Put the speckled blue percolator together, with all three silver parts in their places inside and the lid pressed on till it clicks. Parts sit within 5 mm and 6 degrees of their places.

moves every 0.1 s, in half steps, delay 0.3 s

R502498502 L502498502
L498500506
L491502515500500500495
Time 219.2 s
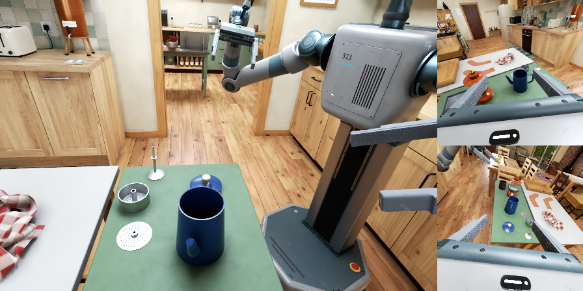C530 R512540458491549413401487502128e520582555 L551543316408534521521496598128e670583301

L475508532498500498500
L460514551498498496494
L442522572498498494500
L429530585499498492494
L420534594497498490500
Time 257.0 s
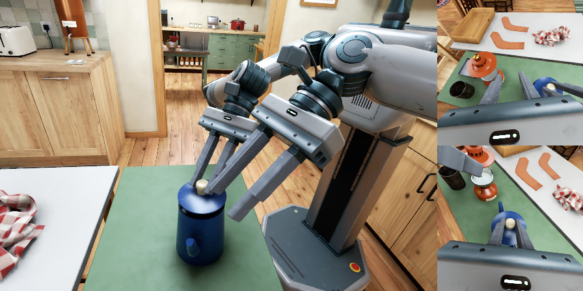C530 R493585344463574444417500555028e503569458 L504562313438571467453500588049e618522291

hold
hold
R500506502
R500514500
R498520498
R498526498
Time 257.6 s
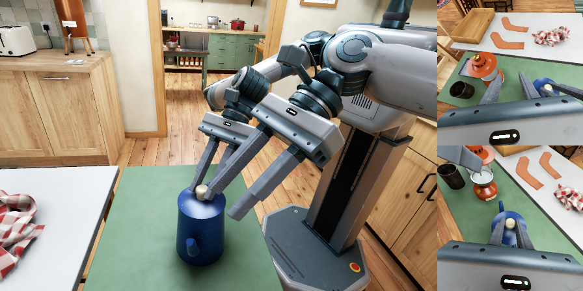C530 R493587343463574444417500555028e503570458 L504562313438571467453500588049e618522291

hold
R498526500
R498526500504500498500
R498524500
R500516502
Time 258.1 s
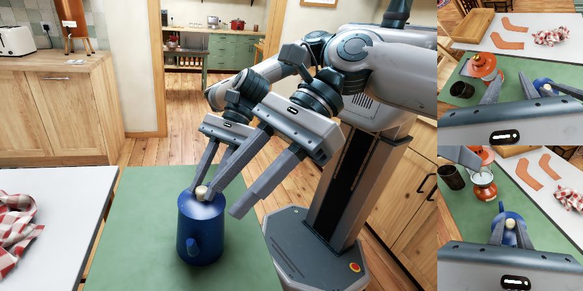C530 R493587343462573443417500555028e504571459 L504561314438571467453500588049e618522292

R500504504
R502496504
R502490504
R502488504
hold
hold
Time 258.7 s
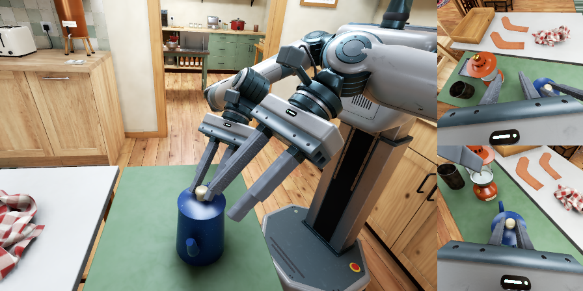C530 R493587343463574444417500555028e503570458 L504562313438571467453500588049e618522292

hold
hold
hold
hold
R502496502
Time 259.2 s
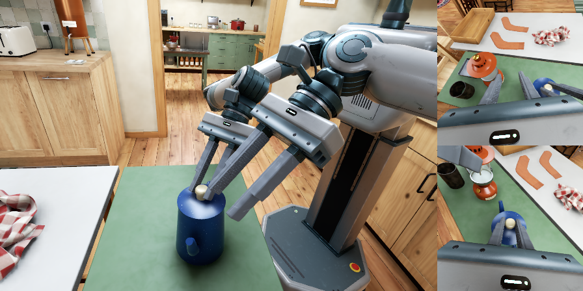C530 R493587343463575445417500555028e503570458 L504562313438571467453500588049e618522291

R502500504
hold
R502498504498500500516
hold
hold
hold
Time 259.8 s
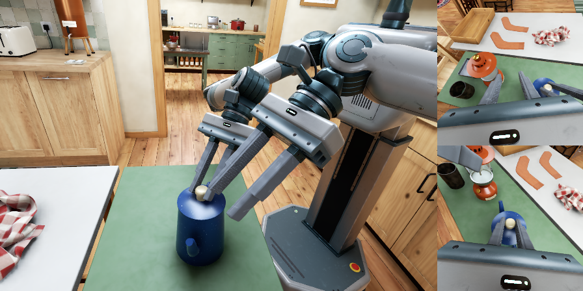C530 R493587343463574444417500555028e503570458 L504562313438571467453500588049e618522291

R502500504
R504492506
R507478513
R512456521
R520436532500500500508
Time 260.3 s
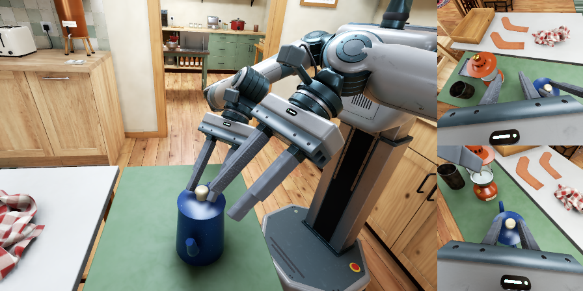C530 R493587344463574444417501555044e503570458 L504562313438571467453500588049e618522291

R529420544
R536410555500500500508
R536412557
R534424555
R527444542e483458511
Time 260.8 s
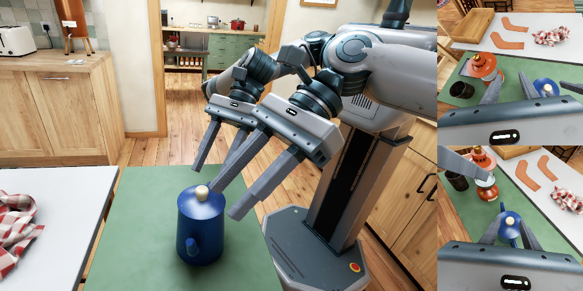C530 R498574350463574444417501555057e500564460 L504562313438571467453500588049e618522291

R518464530e485464511
R509480517502500500500
R505492508502500500503
hold
R502498502
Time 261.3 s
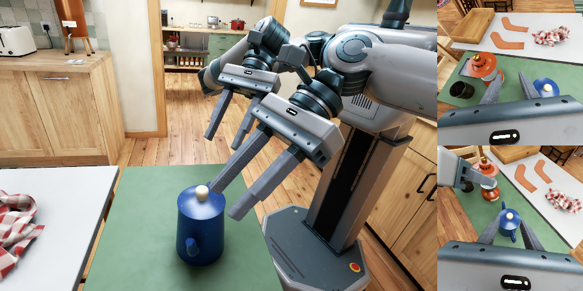C530 R503562359463574444417500555057e497556462 L504562313438571467453500588049e618522291

hold
hold
hold
hold
hold
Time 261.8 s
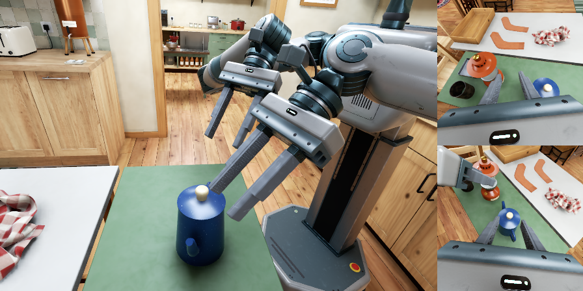C530 R503562359463574444417500555060e497555462 L504562313438571467453500588049e618522291

hold
hold
hold
hold
hold
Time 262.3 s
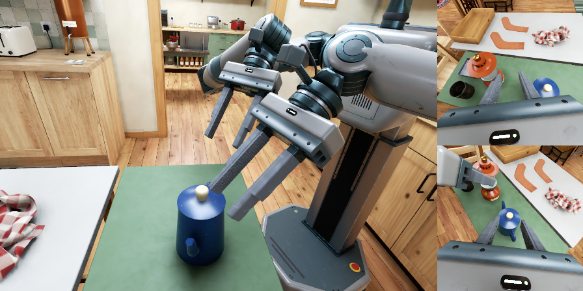C530 R503562359463574444417500555060e497555462 L504562313438571467453500588049e618522291

done
